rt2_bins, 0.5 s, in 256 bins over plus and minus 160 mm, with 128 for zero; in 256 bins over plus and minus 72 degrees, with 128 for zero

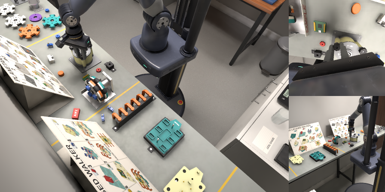R 450 -74 959, 0 0 -100, 60 -80 0, 22. Base. Camera 627 627 1669, -35 -41 -84, -81 58 6

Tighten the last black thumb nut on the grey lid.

0 128 128 128 128 128 28 255 128 128 128
